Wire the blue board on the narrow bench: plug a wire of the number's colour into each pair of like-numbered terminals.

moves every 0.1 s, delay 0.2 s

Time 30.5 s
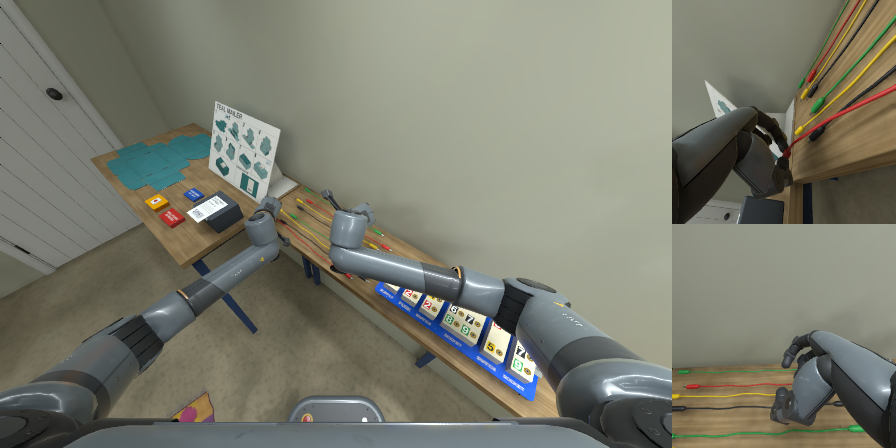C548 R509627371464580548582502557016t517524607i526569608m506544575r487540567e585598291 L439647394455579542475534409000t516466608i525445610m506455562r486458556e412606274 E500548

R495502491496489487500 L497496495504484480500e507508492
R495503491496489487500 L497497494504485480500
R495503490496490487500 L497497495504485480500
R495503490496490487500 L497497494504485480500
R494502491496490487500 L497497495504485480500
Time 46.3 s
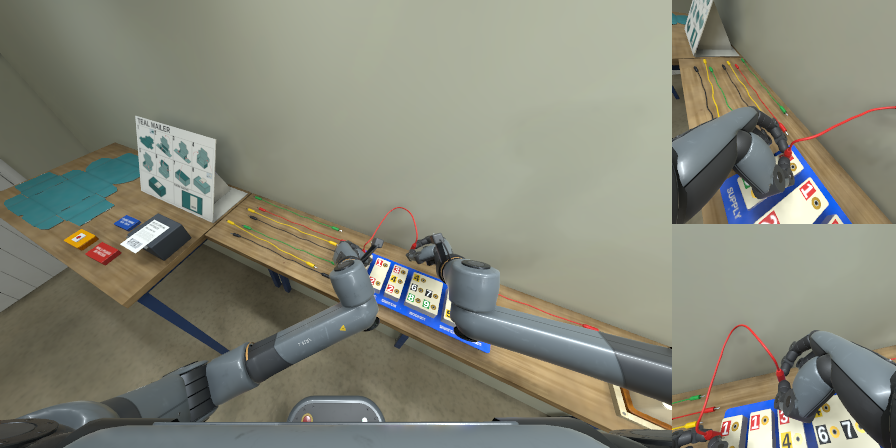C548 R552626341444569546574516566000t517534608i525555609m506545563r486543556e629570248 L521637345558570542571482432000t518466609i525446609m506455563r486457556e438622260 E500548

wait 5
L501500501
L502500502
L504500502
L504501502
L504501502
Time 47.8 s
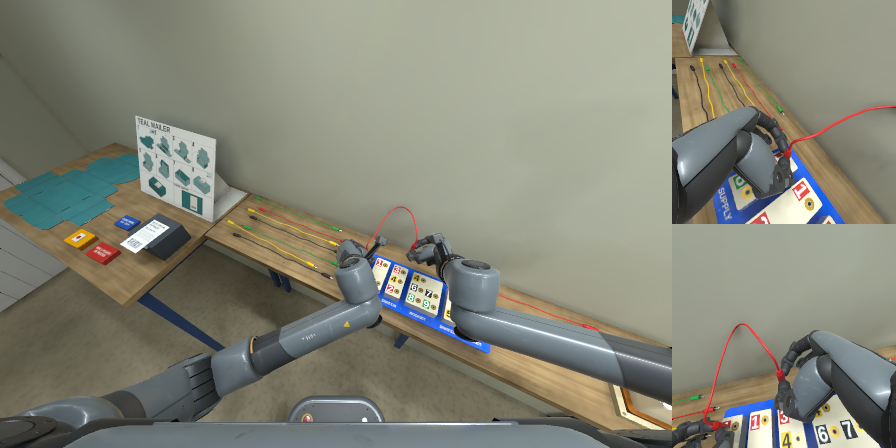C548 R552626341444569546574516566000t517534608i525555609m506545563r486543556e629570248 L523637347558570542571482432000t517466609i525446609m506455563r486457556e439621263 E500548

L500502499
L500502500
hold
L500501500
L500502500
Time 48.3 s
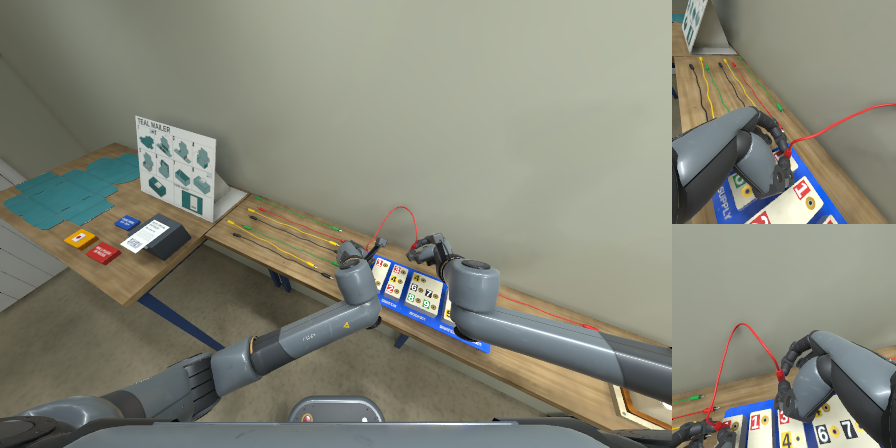C548 R552626341444569546574516566000t517534608i525555609m506545563r486543556e629570248 L523639347558570542571482432000t517466609i525446609m506455563r486457556e439621263 E500548

hold
L499501500
L499501500
L500502500
L500502500
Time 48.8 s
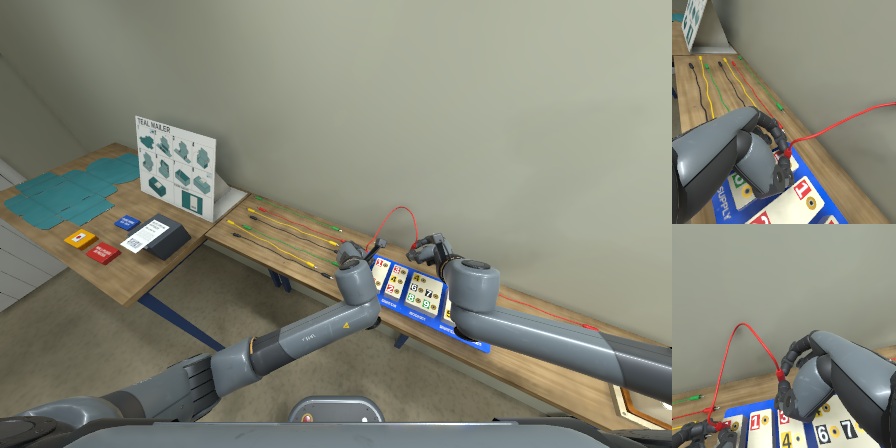C548 R552626341444569546574516566000t517534608i525555609m506545563r486543556e629570248 L523639347558570542571482432000t517466609i525446609m506455563r486457556e439621263 E500548

hold
L500502500
L500503500
L500500500t503485492i499514491
Lt503483491i499515490
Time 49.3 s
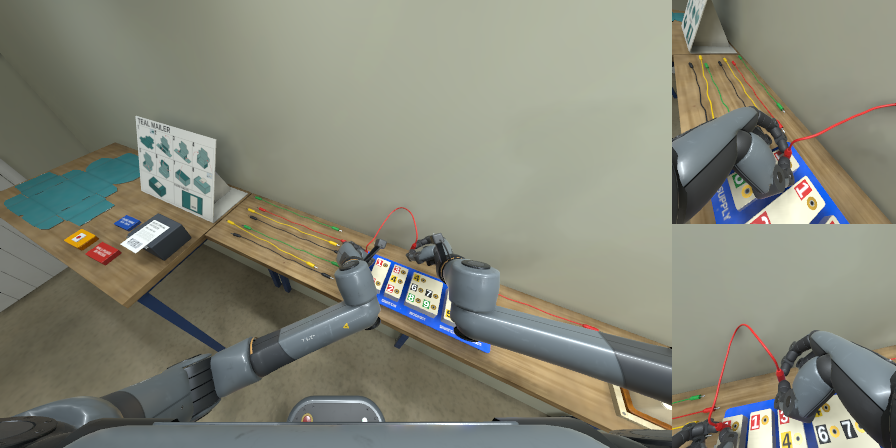C548 R552626341444569546574516566000t517534608i525555609m506545563r486543556e629570248 L523640347559569542571482432000t518466609i525446609m506455563r486457556e439621263 E500548

hold
hold
hold
hold
L500498500t503486492i499513491
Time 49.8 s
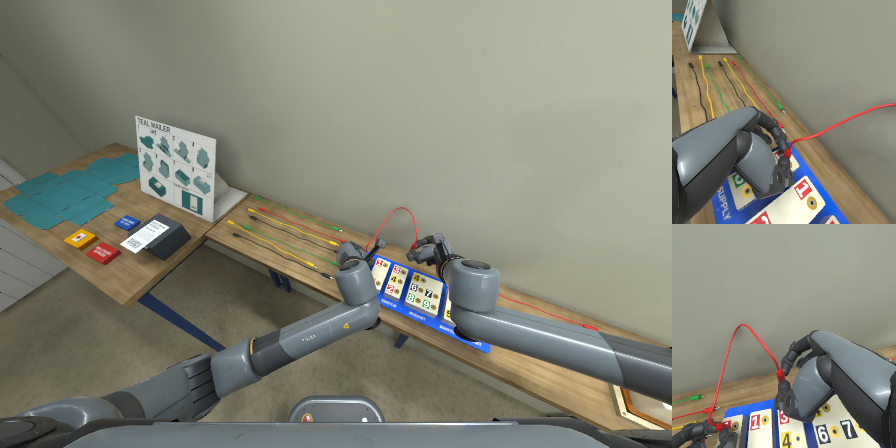C548 R552626341444569546574516566000t517534608i525555609m506545563r486543556e629570248 L523640347558570542571482432000t517466609i525446609m506455563r486457556e439621262 E500548

L501497500t502486493
L503497501
L505499502t503486493
L504501502
L501502501
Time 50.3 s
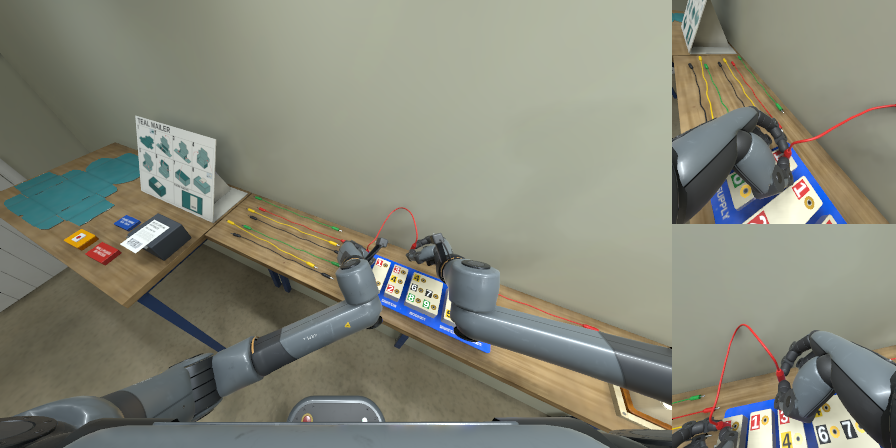C548 R552626341444569546574516566000t517534608i525555609m506545563r486543556e629570248 L524639347559570542571482432000t516466608i525446609m506455563r486457556e439621263 E500548

L500502500
hold
L500501499
L500501500
L500501500
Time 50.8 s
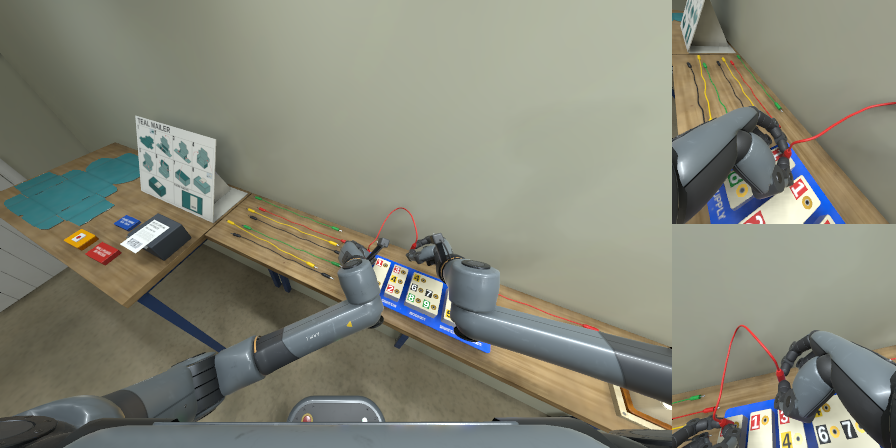C548 R552626341444569546574516566000t517534608i525555609m506545563r486543556e629570248 L525640347558570542571482432000t517466608i525446609m506455563r486457556e440621263 E500548

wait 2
L500501500
L500502500
L500502500
L499503500
L499504500t504485492i499514491
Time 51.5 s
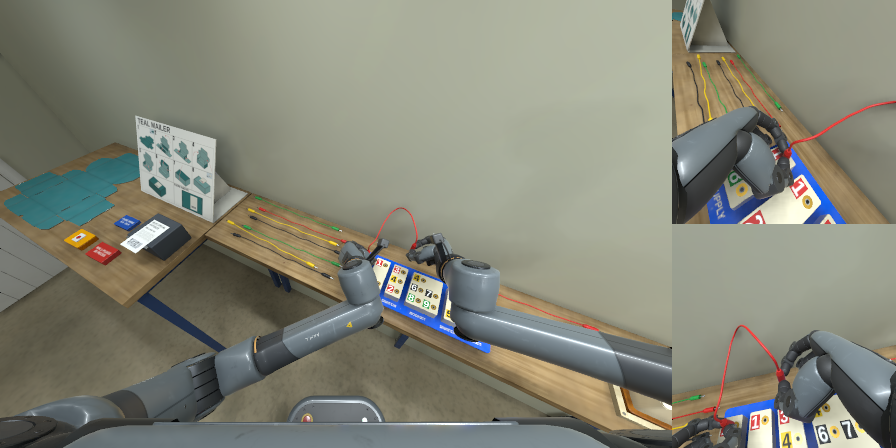C548 R552626341444569546574516566000t517534608i525555609m506545563r486543556e629570248 L525640347559569542571482432000t517466608i525446609m506455563r486457556e440621263 E500548

L500505500t504482490i499516489m500500501
L500506500t504480488i498518486
L500506500t505477486i499520484
L500507500t505475484i498522482
L500506500t506473482i498524480
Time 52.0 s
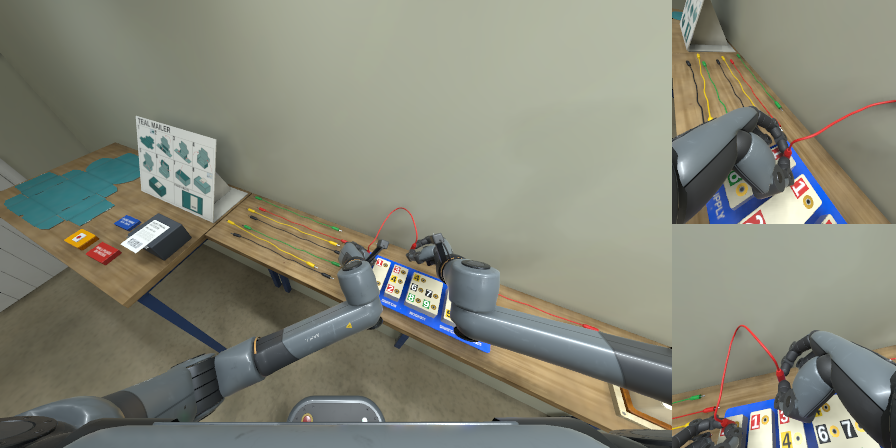C548 R552626341444569546574516566000t517534608i525555609m506545563r486543556e629570248 L525641348559569542571482432000t517466608i525446609m506455563r486457556e440621263 E500548

hold
hold
hold
L500504500t503485492i499514491
L500502500t500501500i500501500
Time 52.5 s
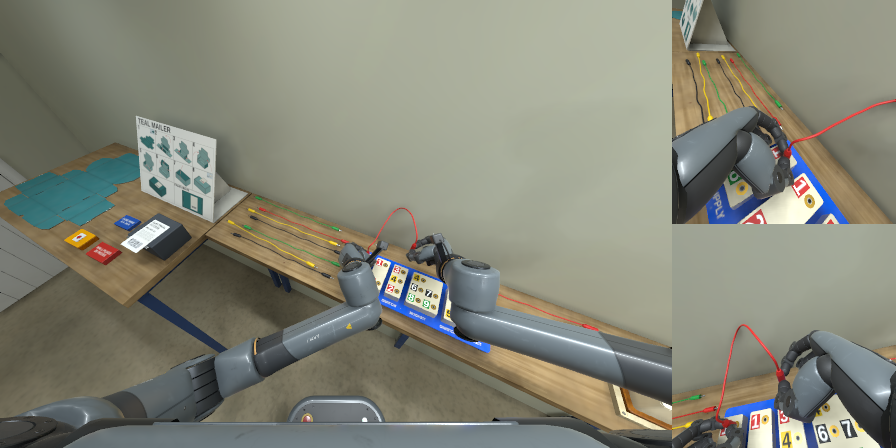C548 R552626341444569546574516566000t517534608i525555609m506545563r486543556e629570249 L525642348559569542571482432000t517466609i525446609m506455564r486457556e440621263 E500548

L500500500i500499500
L500498501t500502500i500498500
L502491502t500502500i500497500
L504485503t500503500i500497500
L504489502t500504500i500494500m500501504r500501504
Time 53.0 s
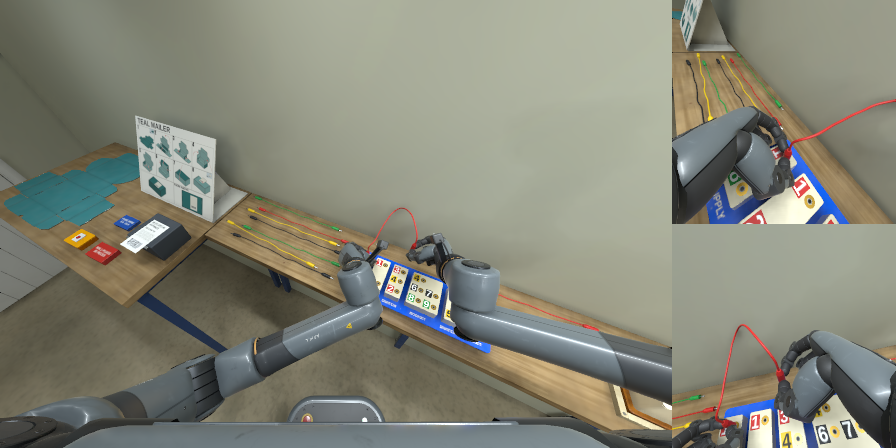C548 R552626341444569546574516566000t517534608i525555609m506545563r486543556e629570248 L524641347558570542571481432001t517468609i525444609m506455564r486457556e440621262 E500548

Lt500502499m500500506r500501505
Lt500499499m500500506r500500506
Lt500495499i499504499m500500508r500501507
Lt500494500i499506500m500501506
hold
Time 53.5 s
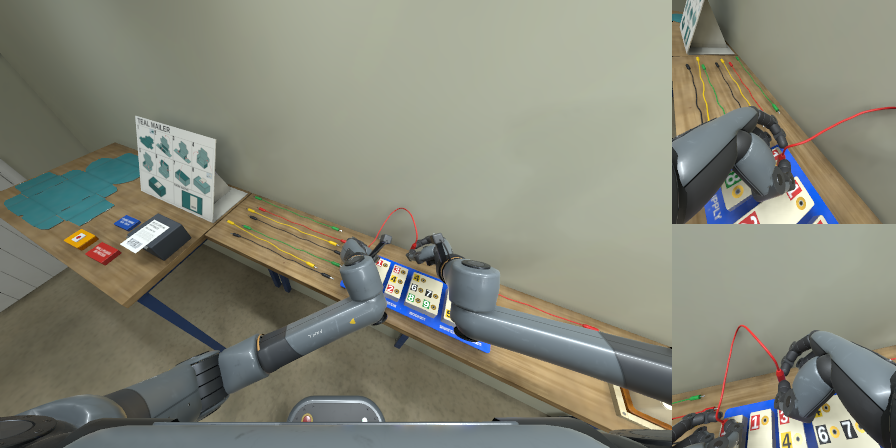C548 R552626341444569546574516566000t517534608i525555609m506545563r486543556e629570248 L526638348559570542571481432006t517470608i525438609m506455570r487458562e442621264 E500548

Lt500497500i499505500
Lt500498500i499506500
Lt500497500
Lt501499499i500503498
Lt501493497i499506496m500500497r500500498
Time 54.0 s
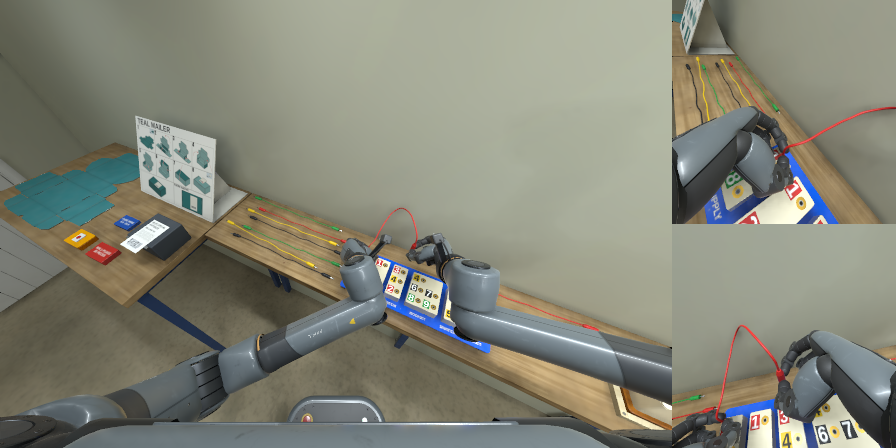C548 R552626341444569546574516566000t517534608i525555609m506545563r486543556e629570248 L526638348559570542571482432000t517465608i524447610m506456575r487459566e442621264 E500548

Lt501489495i499510494r500500497
Lt502488494i499510493m500500497
Lt502488494i499510493m500500497r500500497
L499501500m500500497r500500497
Lm500500497
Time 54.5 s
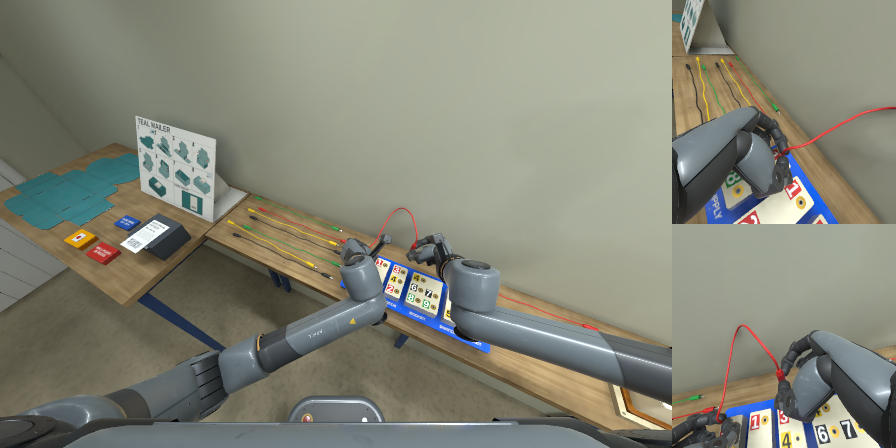C548 R552626341444569546574516566000t517534608i525555609m506545563r486543556e628570248 L526638348559570542571481432000t516464608i524449608m506456572r487459563e442621264 E500548

L499503501m500500497r500500497
L499504501m500500497
L499506501m500500497r500499497e497499502
L499508501
L499510501m500499498r500499498
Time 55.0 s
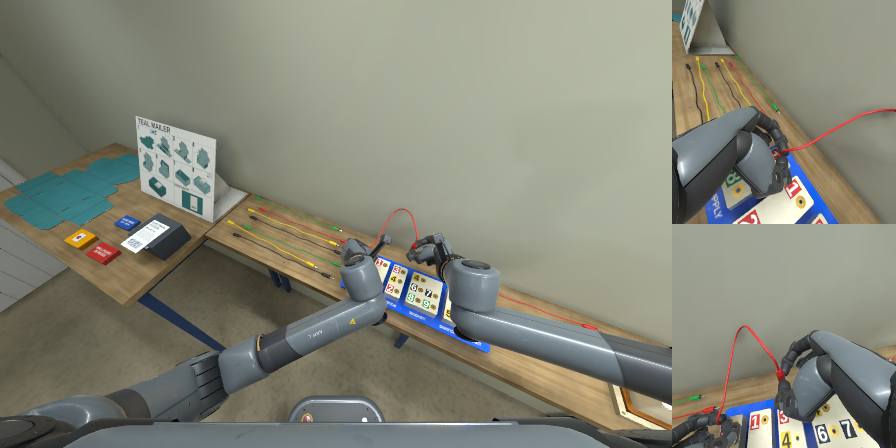C548 R552626341444569546574516566000t517534608i525555609m506545563r486543556e629570249 L526638348559569542570481432000t516464608i524451607m506456567r487459559e442621264 E500548

L499511502
hold
hold
L498507501i499506498m500500499r500499500
L498504501t503492496i500502499m500500502r500500502
L499502501t502499499i500493502m500501507r500501505
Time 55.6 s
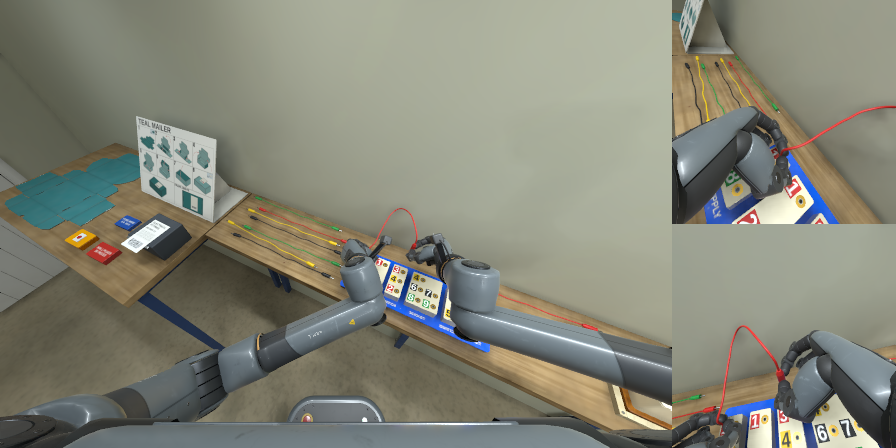C548 R552626341444569546574516566000t517534608i525555609m506545563r486543556e629570249 L526638349559569542570482431000t516464607i524451605m506455564r487458557e442621265 E500548

L499500501t502504500i501488503r500503508
L498499500t501505500i501487503m500500506r500502507
L497499499501500500500t501505501i501491502m500500505r500501505
L498499499t500502500i500497500
hold
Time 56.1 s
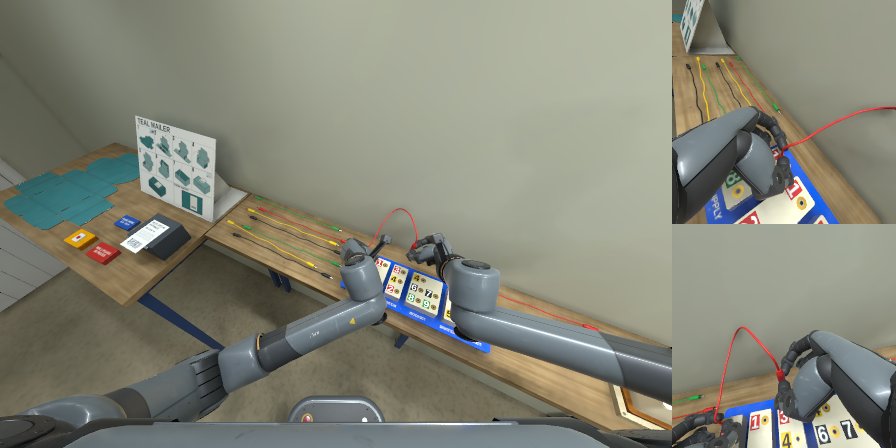C548 R552626341444569546574516566000t517534608i525555609m506545563r486543556e629570248 L525638348558570542571481432002t517467607i525441608m506456571r487460564e442621264 E500548

Li500501500
Lt500493500i500505500
Lt500494500
Lt500496500i500505500
Lt500503500i500505500
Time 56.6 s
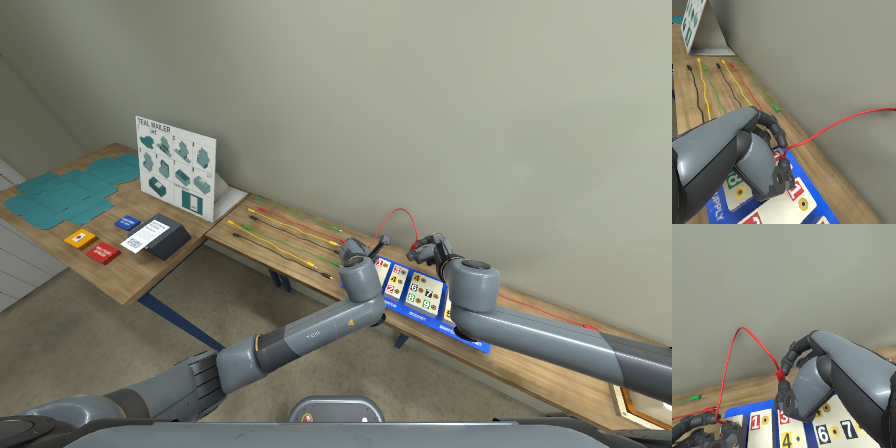C548 R552626341444569546574516566000t517534608i525555609m506545563r486543556e629570248 L525638348558570542571482432003t517468608i525439609m506456575r487460566e441621264 E500548

Li500505500
Li500505500
Lt500498499i500501499
Lt501494498i500503498m500500499r500499499
Lt501489496i499506495m500500497r500500497
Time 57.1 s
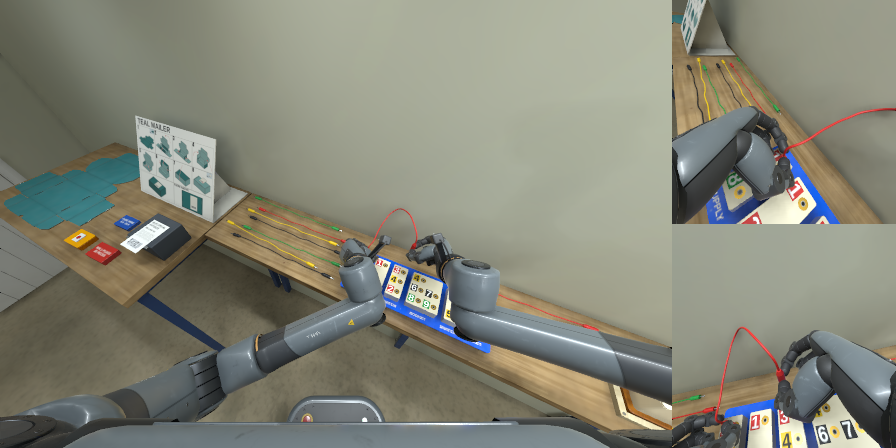C548 R552626341444569546574516566000t517534608i525555609m506545563r486543556e629570248 L525638348558569542571482432000t517468608i524447609m506456575r487460566e441621264 E500548

L500501499t501493497i500505497
Lm500500497r500500497
L499503500t502493497i500506497m500500497r500500497
L499505500t502492497m500500497r500500497
L499506500t502491496i499507496m500500497r500500497
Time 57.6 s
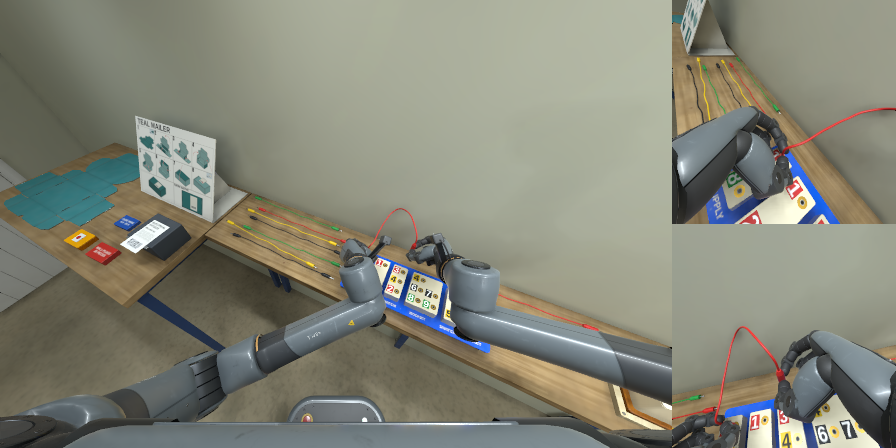C548 R552626341444569546574516566000t517534608i525555609m506545563r486543556e628570248 L525638348558569542571482432000t517465607i524448608m506456572r487460563e441621264 E500548

L499508501t502489495i499508495m500500497r500500497
L498510501m500500497
L498511501m500500497r500499498
Lm500500497
hold
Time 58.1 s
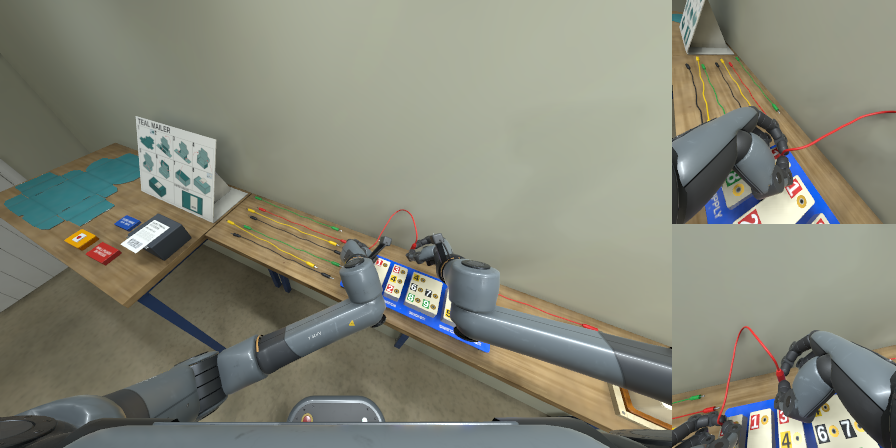C548 R552626341444569546574516566000t517534608i525555609m506545563r486543556e628570249 L526638348559569543570482431000t517465607i524449607m506456567r487460559e441621264 E500548

Lm500499498r500499499
hold
L497511501
L497512502
L497514503
L497515503
L496515503
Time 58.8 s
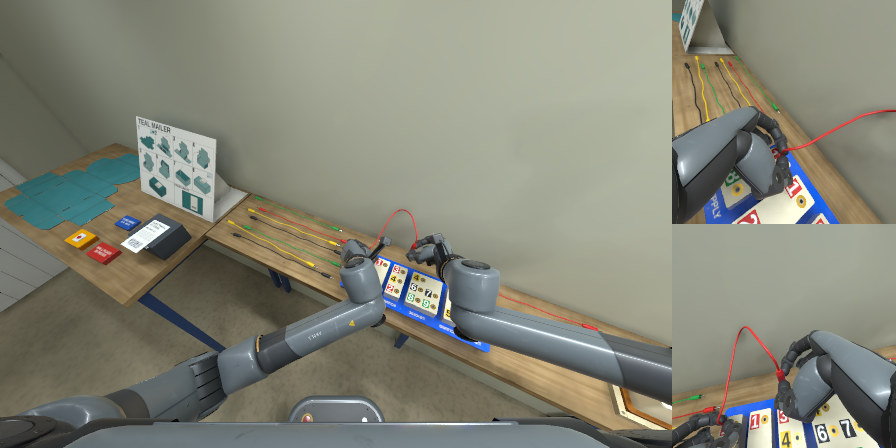C548 R552626341444569546574516566000t517534608i525555609m506545563r486543556e628570249 L526639349559569543570482431000t516465607i524450606m506455563r487458557e441621264 E500548

hold
hold
hold
L497516503
L497518503
L496519504
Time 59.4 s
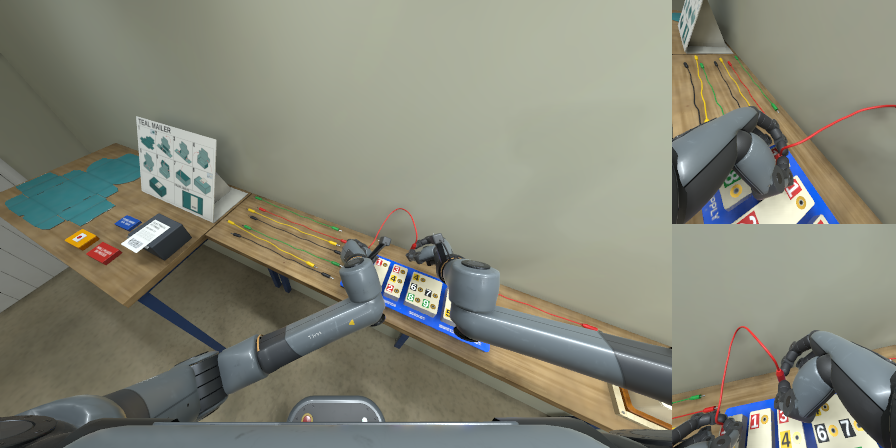C548 R552626341444569546574516566000t517534608i525555609m506545563r486543556e628570249 L526639349559568543570482431000t517466607i524451605m506455563r487458557e441621264 E500548

L496520504
hold
hold
hold
hold
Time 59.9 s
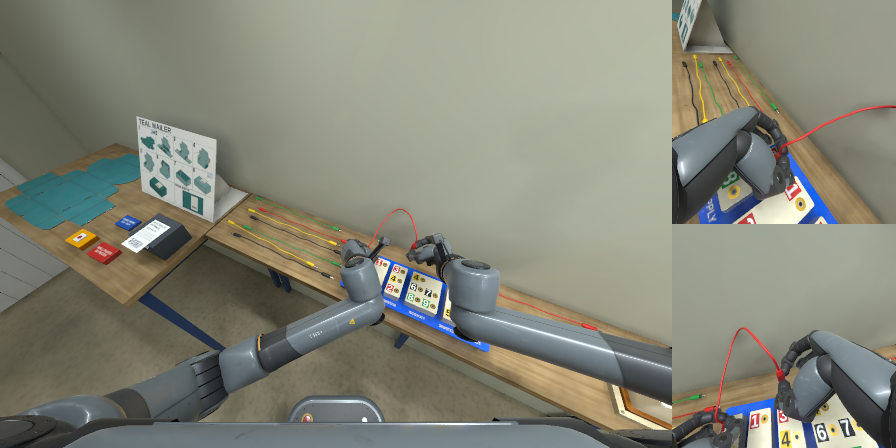C548 R552626341444569546574516566000t517534608i525555609m506545563r486543556e628570249 L526640350559568543570482431000t519466606i524451604m506455563r487458557e442621265 E500548

L496513502t500489497i500503500m500500501r500499500e497499501
L496507502t499495500i500497503m500501505r500501504e497499502
L496503503t499501501i501490504m500500506r500500507e498500502
L497500502t499504501i501488504m500501508r500500507e499500500
L496496498t498504501i501489502m500501507r500500506e498500499
L497494495i500495501m500500505r500501504
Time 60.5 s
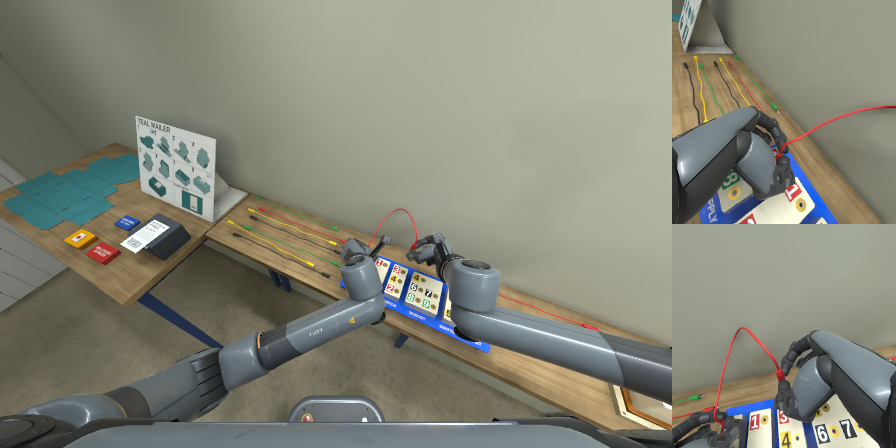C548 R552626341444569546574516566000t517534608i525555609m506545563r486543556e628570248 L526639349558570542571482432000t519467607i525445608m506456568r487458562e441620265 E500548

L498496495i500499500
Li500501500r500501501
Lt500499500m500500501
Lt500496500i500503500
Lt500495500i499505500
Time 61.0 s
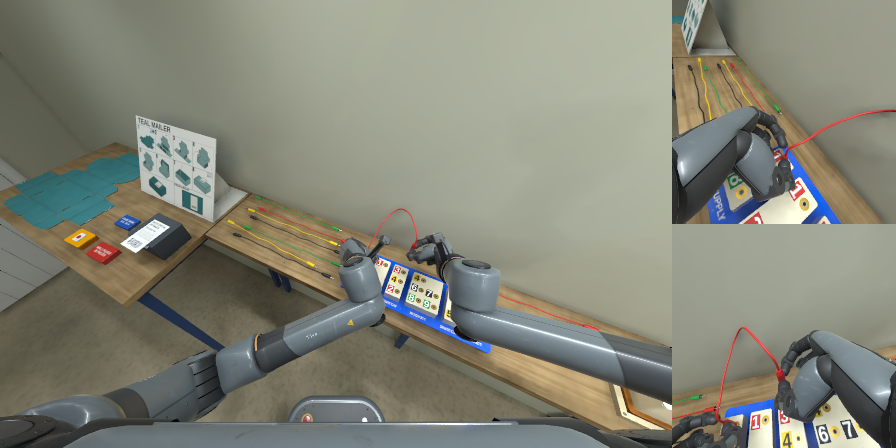C548 R552625341444569546574516566000t517534608i525555609m506545563r486543556e629570248 L525638348558570542571482432006t517470608i525438609m506456574r487460567e441621264 E500548

hold
Lt500497500i499505500
Lt500502500i499505500
Li499505500
Lt500500499i500501499
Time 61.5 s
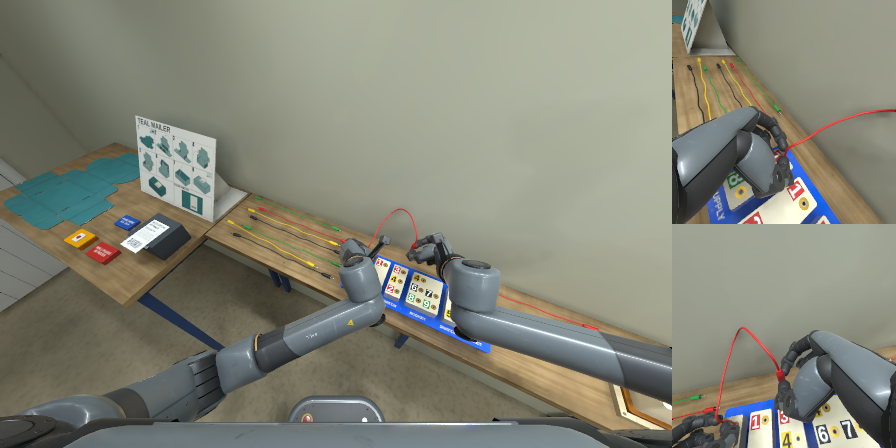C548 R552626341444569546574516566000t517534608i525555609m506545563r486543556e629570248 L525638348558569542571482432000t517465608i525444609m506456575r487460567e441621264 E500548

Lt501495498i500502498m500500499r500500498
Lt501492497i500504496m500500497r500500497
Lt501495499i500504498r500500497
Lt501495498m500500497r500500497
L500501500t501495498m500500497r500500497
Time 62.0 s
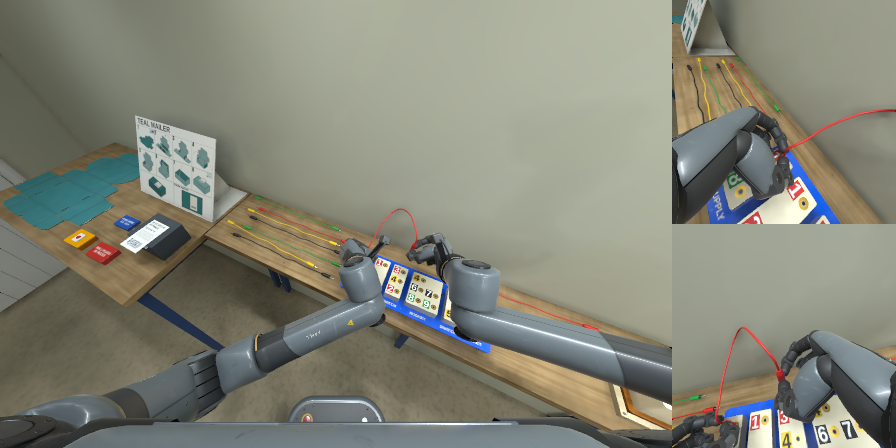C548 R552626341444569546574516566000t517534608i525555609m506545563r486543556e629570248 L525638348558569542571482432000t517466607i525446608m506456573r487460565e441621264 E500548

L500502500t501494497i499505497m500500497r500500497
Lt502493497i500506497m500500497r500500497
L500504500t502492497i500507496m500500497r500500497
L500506501t502491496i499508495m500500497
L500508500t502490496i499509495m500500497r500499498
L499510500t502489495m500500497r500499498
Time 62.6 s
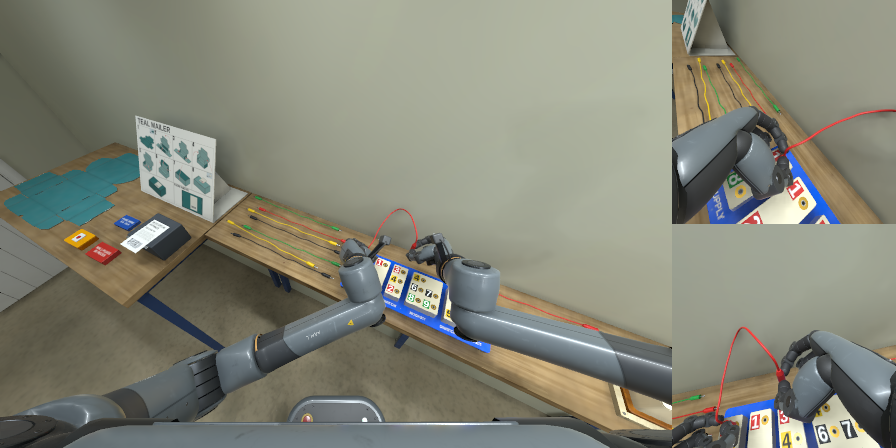C548 R552626341444569546574516566000t517534608i525555609m506545563r486543556e629570248 L525638348559569542571482432000t517466608i525446609m506456568r487460560e441621264 E500548

L499511501t503488495i499509495
Lt503488495m500499498r500499499
L497509500
hold
hold
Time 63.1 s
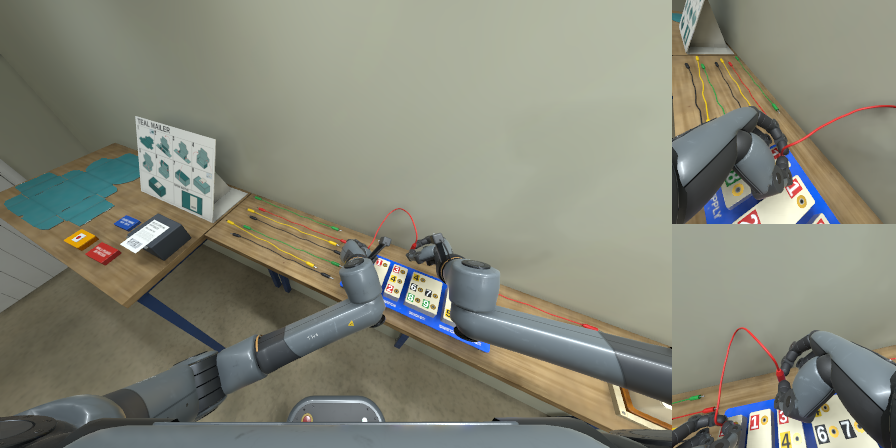C548 R552626341444569546574516566000t517534608i525555609m506545563r486543556e628570249 L525639348559569542570482431000t516465607i524449607m506456564r487458557e441621264 E500548

L497511501
L496513503
L496514503
L496516503
hold
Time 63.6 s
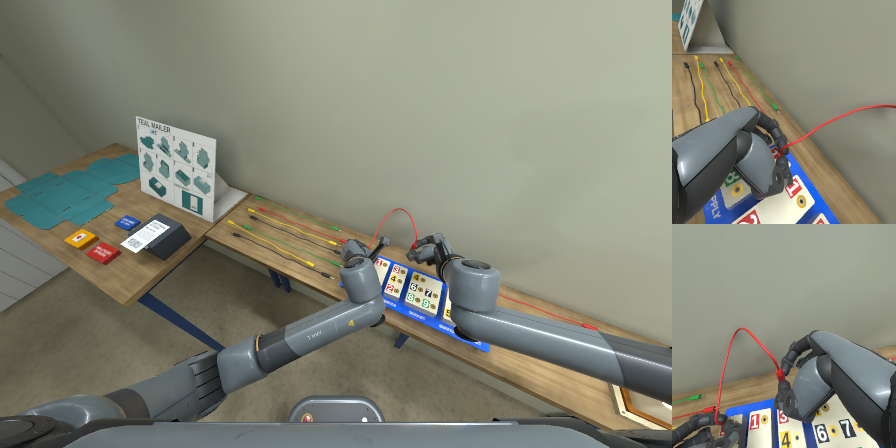C548 R552626341444569546574516566000t517534608i525555609m506545563r486543556e628570249 L526639349559568542570482431000t516465607i524449606m506455563r487458557e441621265 E500548

hold
L495514502
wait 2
L495516503
L496517504
L496519505
L496520505
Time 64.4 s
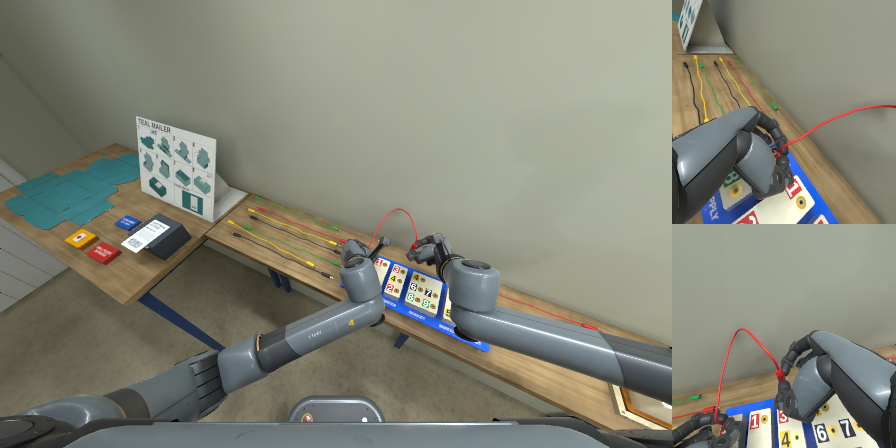C548 R552626341444569546574516566000t517534608i525555609m506545563r486543556e628570249 L526639349559568543570482431000t518465607i524450605m506455563r487458557e441621265 E500548

hold
hold
hold
L496520503
L496521503
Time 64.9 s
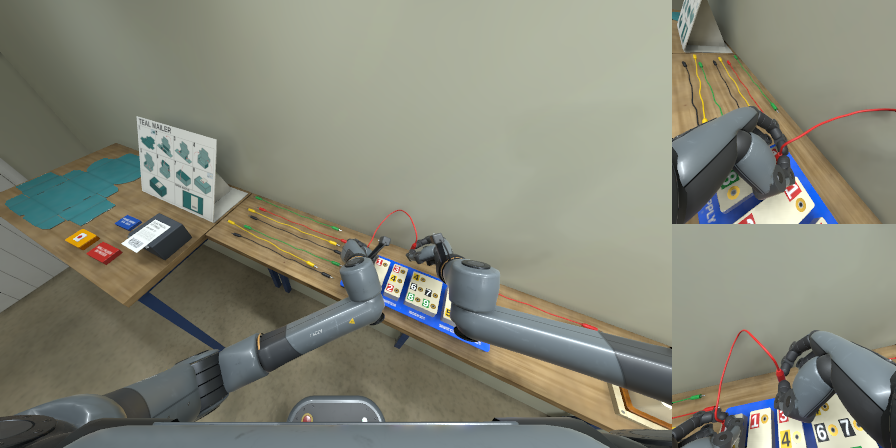C548 R552625341444569546574516566000t517534608i525555609m506545563r486543556e629570249 L526640350559568543570482431000t519466606i524450605m506455563r487458557e442621265 E500548

L496522503
L495517502
Lr500499500
L495515502
L494515502
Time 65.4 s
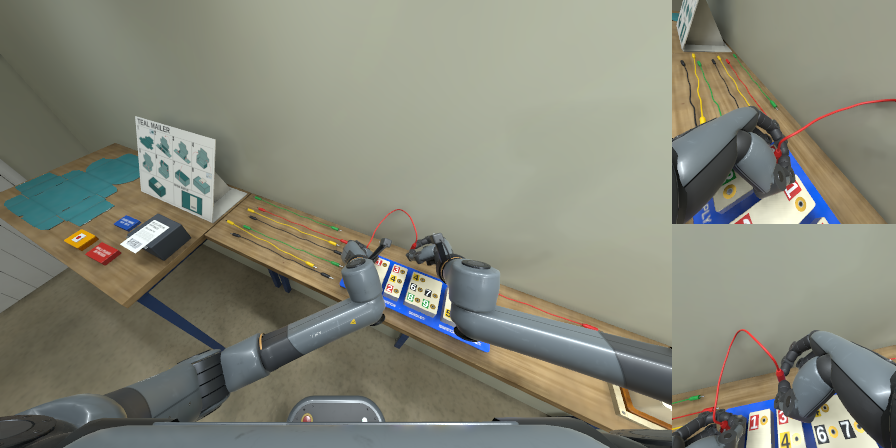C548 R552626341444569546574516566000t517534608i525555609m506545563r486543556e628570249 L526642350558570542571483431000t520464607i524452606m506455563r487458556e442621265 E500548

hold
L493514502
L493514501
hold
L493514500
hold
L494514500
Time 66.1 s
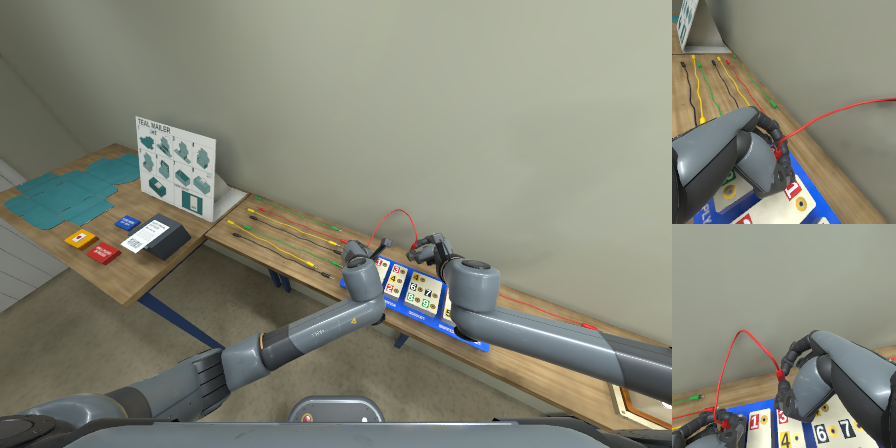C548 R552626341444569546574516566000t517534608i525555609m506545563r486543556e628570249 L526642350558570542570484431000t520464607i524452606m506455563r486458556e442621265 E500548

hold
L495514500
L495514501
hold
L494514501e493500498
hold
L493514501
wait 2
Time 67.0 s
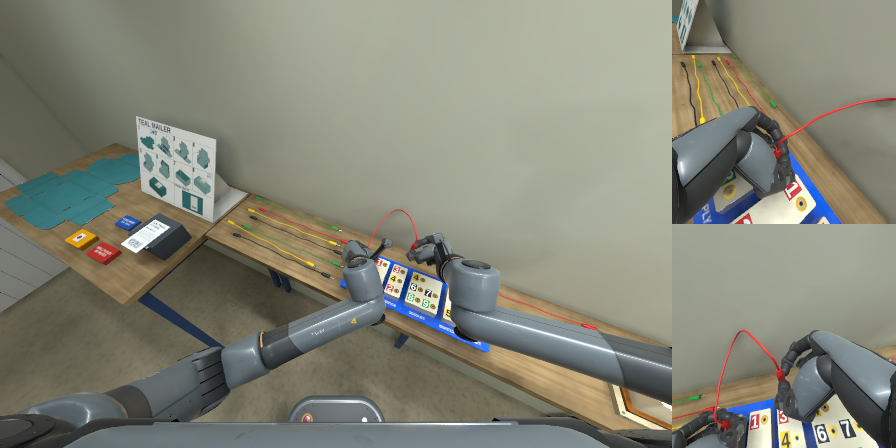C548 R552626341444569546574516566000t517534608i525555609m506545563r486543556e628570249 L527643350558570542570484431000t520464607i524452606m506455563r486458556e442620266 E500548

L493510501t499491496i500503498m500500501r500500501
L493506501t498496498i500496500m500501505r500501502
L493503501t498503500i501489502m500499507r500502506
L493499501t497505501i501487503m500501509r500502507
L494492501t497504500m500501507r500501507
L496486500t497502499r500500507
